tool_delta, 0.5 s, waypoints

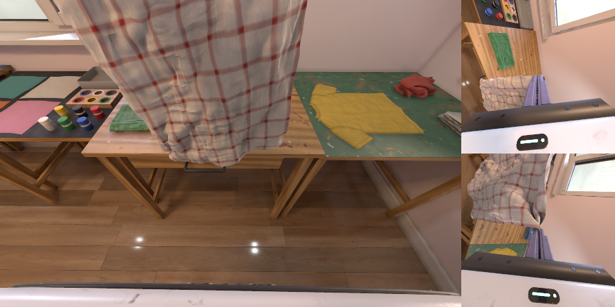R 98 -92 313, -29 58 76, -17 -82 55, 2. L -263 -92 318, 1 58 82, 1 -82 58, 2. Base. Camera 1304, 0 77 63, 100 0 0

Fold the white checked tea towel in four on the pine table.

R482453531505492500498 L483467528504500500503 B500500500
